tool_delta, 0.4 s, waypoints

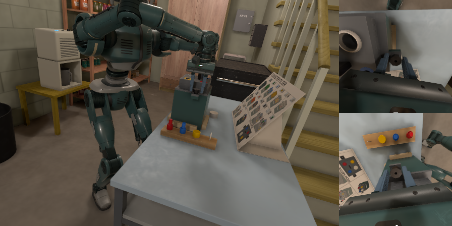R 149 229 838, 0 100 0, -97 0 24, 36. L 214 231 1051, 0 100 0, 53 0 85, 36. Base. Camera 433, 5 39 92, 99 -13 0

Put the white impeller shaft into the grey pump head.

R503501483 L500500483501499499500 B500500500
